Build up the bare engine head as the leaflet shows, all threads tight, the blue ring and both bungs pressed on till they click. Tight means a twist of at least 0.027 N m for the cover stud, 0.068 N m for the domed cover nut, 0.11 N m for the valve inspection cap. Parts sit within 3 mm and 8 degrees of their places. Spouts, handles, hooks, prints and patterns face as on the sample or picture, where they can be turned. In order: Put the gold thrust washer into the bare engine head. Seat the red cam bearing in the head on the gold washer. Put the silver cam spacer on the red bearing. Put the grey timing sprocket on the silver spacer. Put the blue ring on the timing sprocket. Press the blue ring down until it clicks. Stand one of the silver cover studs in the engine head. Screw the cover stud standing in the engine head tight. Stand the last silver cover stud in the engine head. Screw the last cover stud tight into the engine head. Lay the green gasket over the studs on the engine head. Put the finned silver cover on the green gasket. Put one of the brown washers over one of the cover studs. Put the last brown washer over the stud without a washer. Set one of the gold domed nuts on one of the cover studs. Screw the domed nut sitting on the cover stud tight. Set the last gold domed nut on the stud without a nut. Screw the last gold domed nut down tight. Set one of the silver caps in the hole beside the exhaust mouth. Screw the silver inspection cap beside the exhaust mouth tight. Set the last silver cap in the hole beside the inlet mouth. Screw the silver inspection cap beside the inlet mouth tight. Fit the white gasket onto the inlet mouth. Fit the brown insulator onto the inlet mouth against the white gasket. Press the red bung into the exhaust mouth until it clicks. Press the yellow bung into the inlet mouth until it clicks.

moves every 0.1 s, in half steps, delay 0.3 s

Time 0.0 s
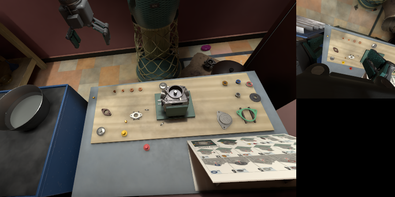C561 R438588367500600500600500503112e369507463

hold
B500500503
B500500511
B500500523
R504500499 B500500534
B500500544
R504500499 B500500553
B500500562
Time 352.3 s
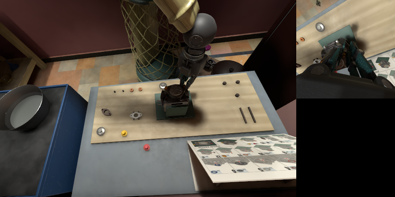C561 R529623338499600500577500436014e451482378

R499500502502500501496
hold
hold
R502500499500530500500
R508500494500558500500
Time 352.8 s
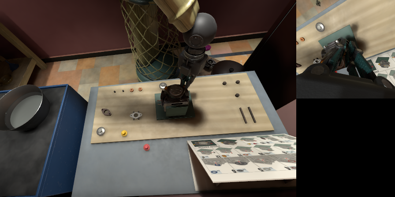C561 R529622338499600500577500436009e451482378

R509502492500570500500e547474510
R507502492498566499500
R504500495498542499500
R501500498500516500500
hold
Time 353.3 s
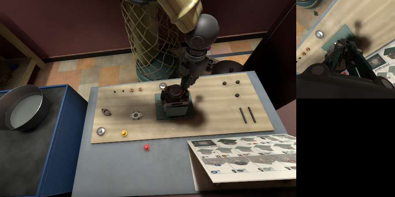C561 R530622337499600501552501414010e457479379

hold
R500500500500500500510
R500500500500500500504
hold
hold
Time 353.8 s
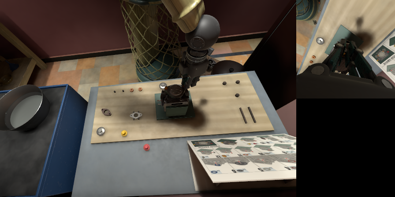C561 R531622336500600500535500406010e461477380

hold
hold
R499496502
R499490502
R500484500
R502482501
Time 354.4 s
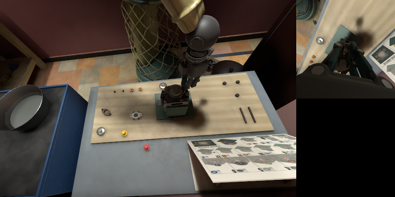C561 R531623336500600500535500406014e460477380

R501486502
R501492502
hold
hold
hold
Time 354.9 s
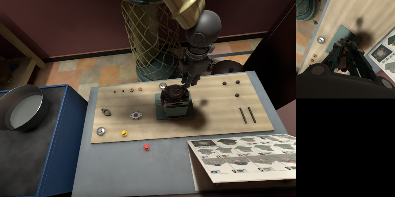C561 R530619336500600500535500406014e459476381

hold
hold
R502498501
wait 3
R492490512498500499526
R482480524496496499500
R472472538493484494500e454468530
R463470545489472488500e430468538
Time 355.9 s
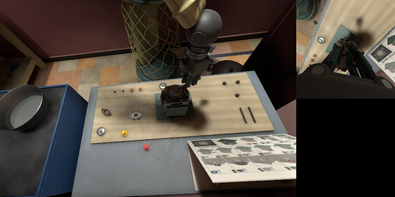C561 R531619336500600500535500406014e459476381

R462478545482460482500e418472542
R465488540477450481500
R468498536474446484500
R469504535472446488500
R470510531475450493500
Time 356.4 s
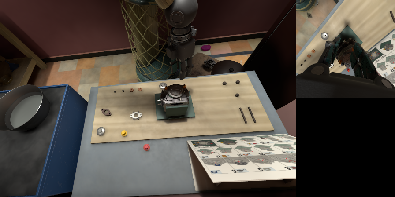C561 R522613346512599490556485419040e445468390

R473516527478454496500e491486516
R474526524479452500500e460518501
R475536520476446503500e434546489
R475542515477444508500e470534483
R480544513477442514500e510516480
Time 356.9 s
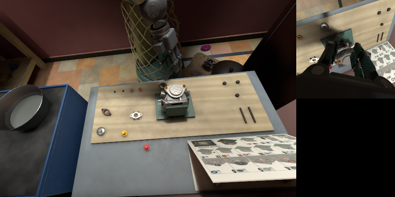C561 R514615354529593478584464460040e435463398

R488546511480442519500
R492546512485444523500
R492542512489442524500
R493544510491442524500
R494546505494444525500
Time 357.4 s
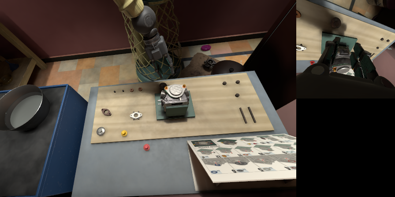C561 R508628357532592476595472516040e430471393

R491546502500444527500
R493544502502442528500
R496540505505442526500
R496538505507444527500
R496538505509448526500
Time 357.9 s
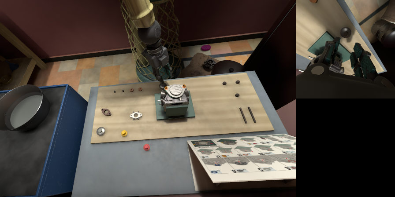C561 R506640359519597486576494565040e461468386

R499532502509456519500
R498522501507470512500
R498510501504484507500
R498502501
R502498501500498500500
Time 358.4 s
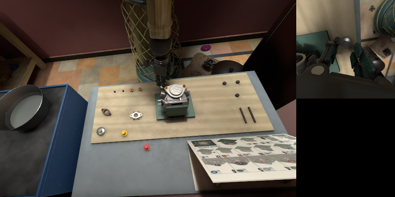C561 R505650360502600498538501593040e501474386

R502498501500500500500
R500500500
R499502502
R499506502500502500500
R500514500500506500500
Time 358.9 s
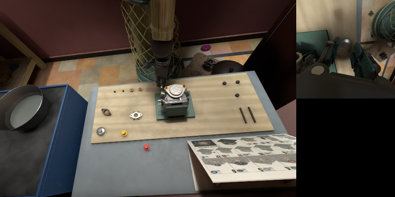C561 R505651360500600500533500594040e507475386

R500524500500510500500
R500526500500508500500
R500518500500506500500
R499508502500504500500
R501502502
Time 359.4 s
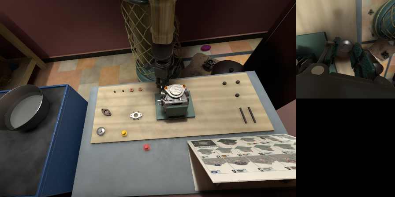C561 R505655360500600500538500593040e507478384

hold
hold
hold
R499500502500500500468
hold
hold
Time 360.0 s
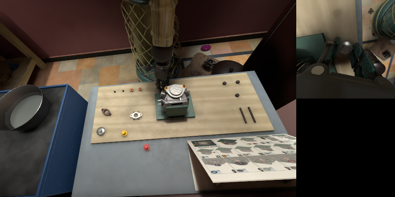C561 R505657360500600500540500592040e507480382

hold
hold
R500500500500500500495
R500496500
R500490500
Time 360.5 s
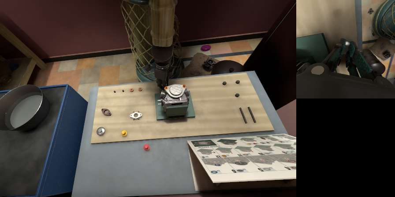C561 R505657360500600500540500592012e507480382

R502468501
R502438501e518448543
R504408501e527426564
R506388500e530416582
R507376498e534412596
R509374497e536418603
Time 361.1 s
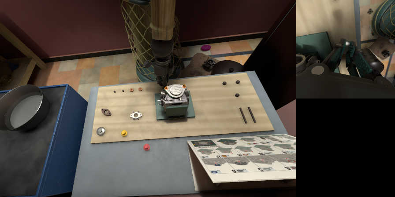C561 R505647360500600500540500592012e508474387

R515376492e538426605
R522378490e538438603
R532384484e538450595
R542394479e539464585
R544416478e536480563
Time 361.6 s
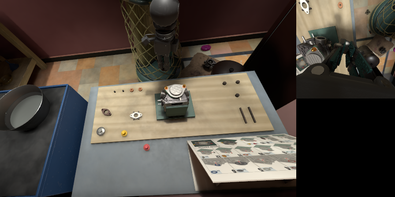C561 R508614358500600500540500592012e515452412

R537446480
R525474487500500500500
hold
R502498501
hold
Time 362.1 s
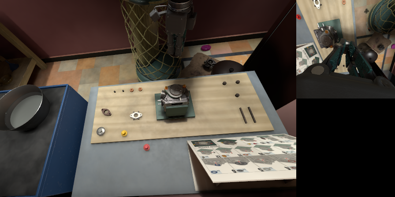C561 R518592353499600500540500592012e524443432

hold
hold
R502502501502496501500
R507504506502492499500
R512508510505486497500
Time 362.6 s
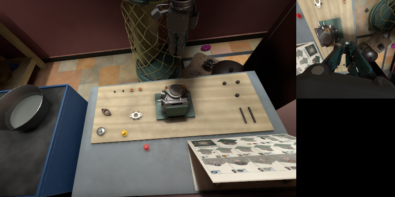C561 R518591353500600500540500592012e525443433

R515510513507478496500
R518514518511470497500
R523518521516462496500
R524520526520454497500e464508458
R525520528525444499500e465516450
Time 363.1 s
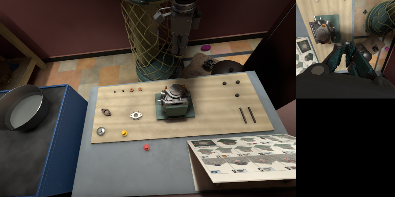C561 R521593355501600505527495596012e522443430

R523520528533436501500e479526446
R520518525536432506500e498538445
R519514520538432511500e517544449
R516510515539430518500e538552455
R517506507536432525500e555556464
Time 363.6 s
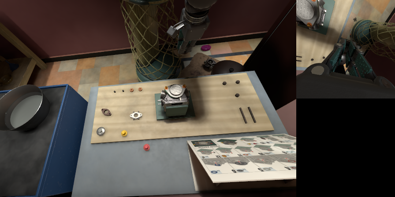C561 R527599362493596527477472593012e515447419

R516504501535434531500e570560475
R518500495531436536500e583562487
R524498490528438540500e592564498
R530494484522438544500e597566510
R535492479515438546500e597566518
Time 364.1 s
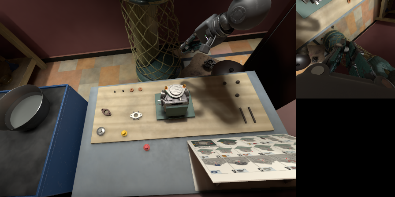C561 R531601364450576541441436548012e526460409

R545492476512442545500e591562525
R551492476506448543500e582558526
R555492477501452540500e570554525
R557492477498456535500e558548523
R560492480497460532500e548544521
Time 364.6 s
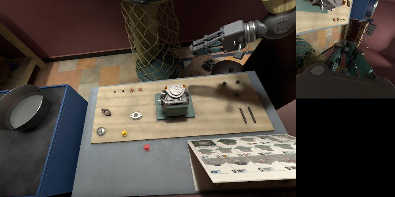C561 R541599358410541512459409505012e550477411

R561492485494466527500e539540516
R558494488493472523500e532536512
R555494491494476519500e525530507
R548496493495480515500e520526504
R539496495497484511500e514520502
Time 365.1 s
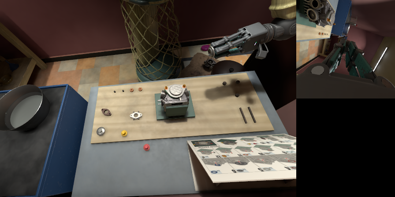C561 R557597353404513476488401497012e564490416

R528498498498490508500e510514503
R516498501497494503500e506508502
R508498500498496501500e502504501
hold
hold
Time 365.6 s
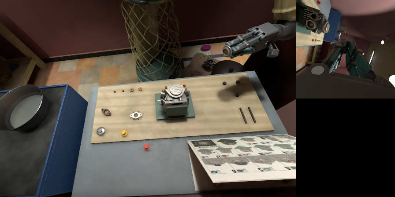C561 R568596351407501462499400499012e569496417

hold
hold
R494514498e515510513
R489532497e527524521
R481556492e524540505
R472574490e512552481
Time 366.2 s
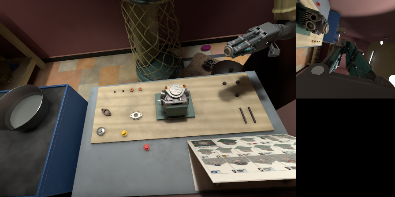C561 R569597351408500461500400500012e569497417

R465586485
R465590485
R464590487
R467588486
R463586485e495568467
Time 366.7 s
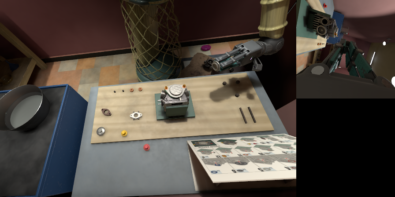C561 R562615348408500461500400500012e574508416

R459580484e491562468
R449560481e484544468
R442536478e483522474
R447516480
R463504485
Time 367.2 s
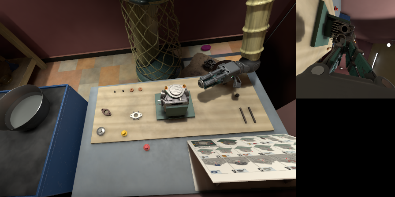C561 R551638344408500461500400500012e574527408

R483498493
R496498499
hold
hold
R496498499
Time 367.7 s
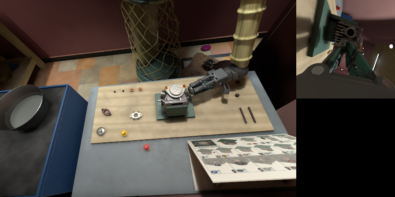C561 R541641340408500461500400500012e570530403

R492498498
R489498497
R487500494
R487500494
R491500495
hold
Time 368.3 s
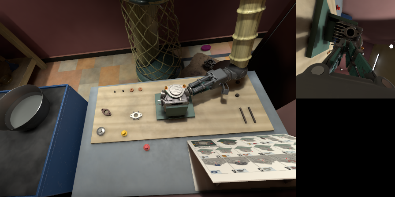C561 R540641339408500461500400500012e570530403

R494498498
hold
hold
R498498499478500491504
R501500502453500482500
R501498502429500471500e519506520
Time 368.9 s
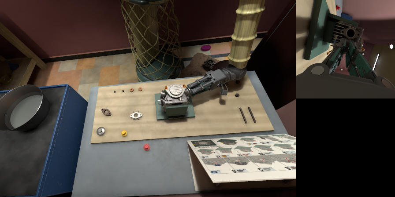C561 R539641338408500461500400500012e570530402

R501498502411500463500
R499498502403500461500
R499498502403500461500
R499498502400500458500e529514536
R499498502398500457500
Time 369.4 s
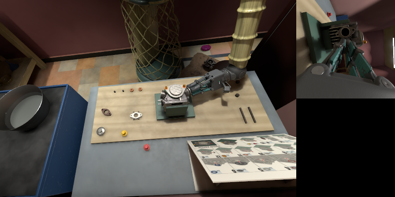C561 R539641338408500461480414547012e574531407

R499498502397500459500
R501498502399500460500e530524540
R501498502415500464500e512510516
R501498502435500472500e500498500
R499498502463500485500
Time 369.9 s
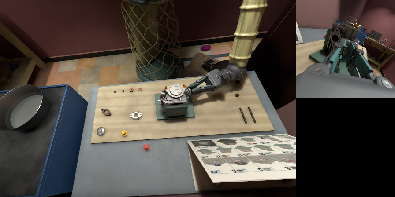C561 R539641338408500461461499592012e582535418

hold
R501498502498500499500
hold
R501498502500500500512
hold
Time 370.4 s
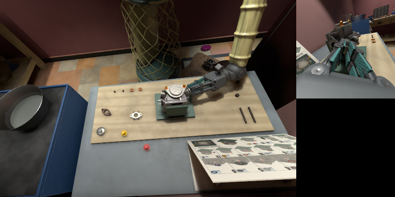C561 R539641338408500461466550580012e584536420

hold
R500500500
hold
R500500500517500507500
R500500500539500518500
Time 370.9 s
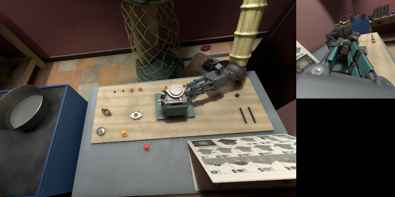C561 R539641339408500461466551579024e584536420

R500500500567500528500
R498498499589502537500e469482457
R500498500600502542500
R500500500602500543500
R499500502600500542500e468486461
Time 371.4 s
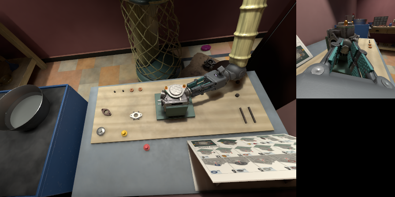C561 R539641338408500461462522590024e582535417

R499498502598500542500
R498500499598500542500
R498500499597500539500e469492466
R500498500585500536500
R500498500567500528500
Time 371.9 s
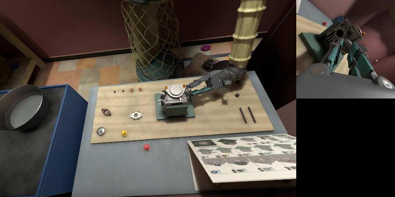C561 R539641339408500461473428564024e573531406

R499500502540500518500
R499500502517500507500
hold
R500500500
R500500500498500499485
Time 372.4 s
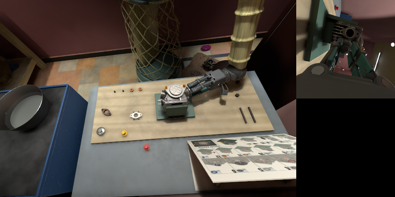C561 R539641338408500461499400502024e567530400

hold
R500498500500500500500
R500498500500500500495
hold
hold
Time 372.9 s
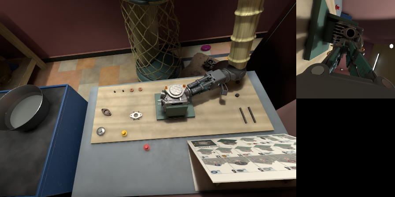C561 R539641338408500461500400501013e567530400

hold
R499498502487500494500e499500498
R499498502465500485500
R499500502438500475500
R499498502417500465500e526506526
R501498502406500459500
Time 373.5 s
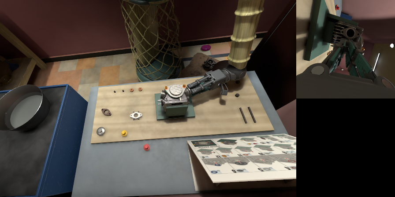C561 R539641338408500461498400504012e567529399

R501500502401500460500e528510531
R499500502401500460500
R499498502401500460500
R499498502402500458500
R499498502402500458500e530516538
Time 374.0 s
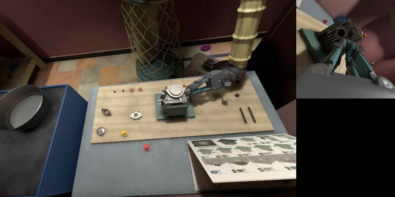C561 R539641338408500461470436571012e573531406

R499498502399500460500
R499500502397500459500
R499498502403500461500e522518532
R501498502422500468500e501502502
R499498502446500478500
